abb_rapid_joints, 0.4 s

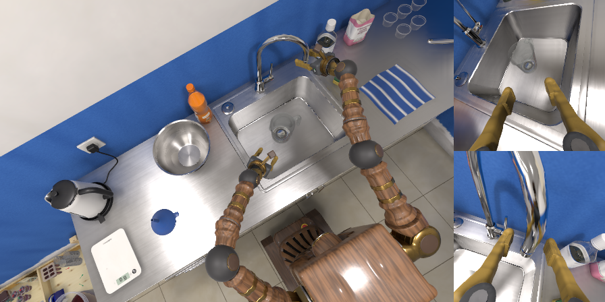R joints 120 -8 -55 46 94 -45 126, 781 -325 1144, 86 10 -49, 11 -99 -1, 56. L joints 137 18 40 100 -26 -16 149, 544 5 1014, 39 -59 -71, -88 -47 -9, 55. Torso joints 316. Camera 264 181 2046, 35 -4 -93, -48 -86 -15
T_ROB_R: MoveAbsJ [119.9,-7.6,-54.8,45.8,94.1,-45.4,125.5], vmax, fine, tool0;
T_ROB_R: g_MoveTo 56.0;
T_ROB_L: MoveAbsJ [137.1,17.7,40.0,100.0,-26.1,-15.8,149.2], vmax, fine, tool0;
T_ROB_L: g_MoveTo 55.5;
Set_torso [316.0];

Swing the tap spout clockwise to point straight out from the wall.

T_ROB_R: MoveAbsJ [119.1,-6.8,-54.9,43.5,93.5,-45.5,126.5], vmax, fine, tool0;
T_ROB_R: g_MoveTo 16.0;
T_ROB_L: MoveAbsJ [137.0,17.7,40.1,99.9,-26.1,-15.8,149.2], vmax, fine, tool0;
